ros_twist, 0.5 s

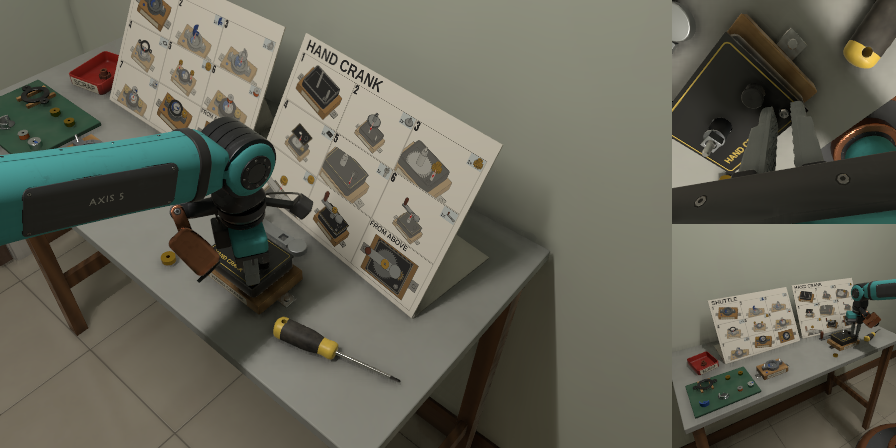R 536 133 865, 0 0 -100, -20 -98 0, 14. Base. Camera 346 -488 1602, 34 62 -71, 88 -48 0

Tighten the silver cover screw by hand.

twist: {linear: {x: -0.001, y: 0.001, z: -0.002}, angular: {x: -0.01, y: 0.00, z: 0.02}}
gripper: {position: 0.000}
cmd_vel: {linear: {x: 0.000, y: 0.000}, angular: {z: 0.000}}
